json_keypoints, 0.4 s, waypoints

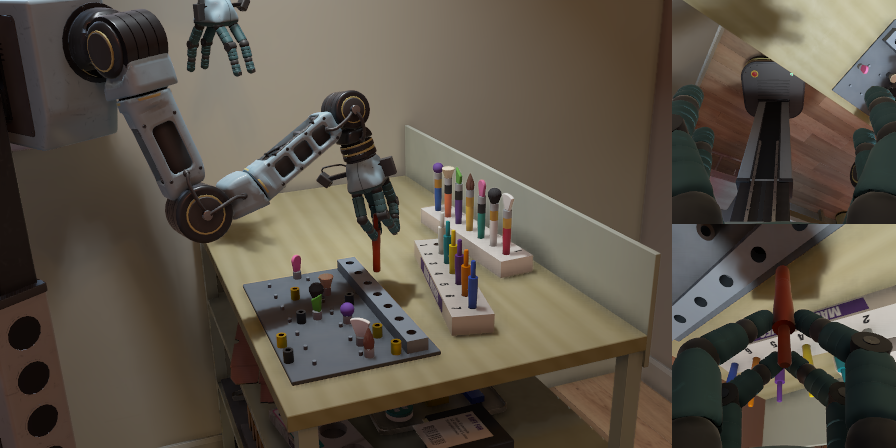R 397 -466 128, 11 -27 -96, 93 36 0, 11, tips 19 -14 131, 19 14 131, -19 6 130, -19 -6 130. L 405 -70 390, 0 0 -100, 0 -100 0, 112, tips 19 66 131, 19 -66 131, -19 -66 131, -19 66 131. Base. Camera -635 -1209 610, 72 60 -35, 62 -78 -5
{"right": {"points": [384.6, -433.1, 242.8, 382.7, -471.2, 128.0, 411.7, -460.0, 128.0], "thumb": [18.6, -13.7, 130.5], "index": [18.6, 13.6, 130.9], "middle": [-18.6, 5.6, 130.4], "ring": [-18.6, -5.9, 130.0]}, "left": {"points": [405.5, -69.9, 509.8, 405.4, -135.6, 389.7, 405.3, -3.9, 389.9], "thumb": [18.6, 66.1, 131.0], "index": [18.6, -66.1, 131.1], "middle": [-18.6, -66.1, 131.1], "ring": [-18.6, 66.1, 131.0]}, "base": [0.0, 0.0, 0.000]}

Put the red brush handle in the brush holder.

{"right": {"points": [530.6, -446.3, 254.6, 541.7, -481.0, 139.8, 558.5, -470.1, 139.9], "thumb": [18.6, -7.0, 128.0], "index": [18.6, 1.9, 126.8], "middle": [-18.6, -3.9, 126.2], "ring": [-18.6, 3.1, 125.6]}, "left": {"points": [406.3, -70.1, 509.5, 406.0, -135.7, 389.4, 405.9, -4.0, 389.6]}}
